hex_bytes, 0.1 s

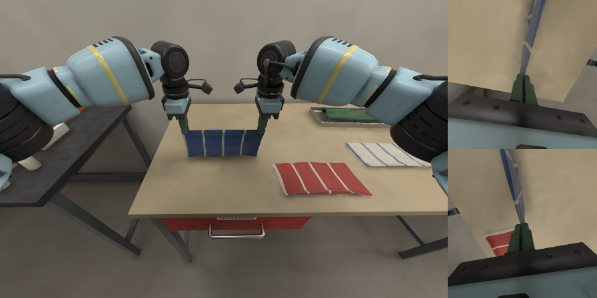R 125 295 414, 0 100 2, -2 -2 100, 3. L -130 296 413, 0 100 2, -1 2 -100, 2. Base. Head 0 43. Camera 1287, 0 68 73, 100 0 0

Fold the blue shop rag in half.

7FD78785C7B28047FBF2280387885484E8027F3FFF800800800800800
